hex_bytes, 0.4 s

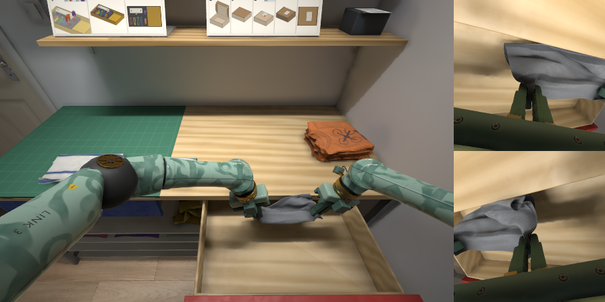R 295 583 327, -34 94 0, 94 34 -1, 6. L 100 585 323, 35 94 -2, 94 -35 1, 11. Base. Head 0 43. Camera 1370, 0 68 73, 100 0 0

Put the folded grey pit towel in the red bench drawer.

6BD80D82084C8197FFF236BD7E68327D3810807EB9800800800800800
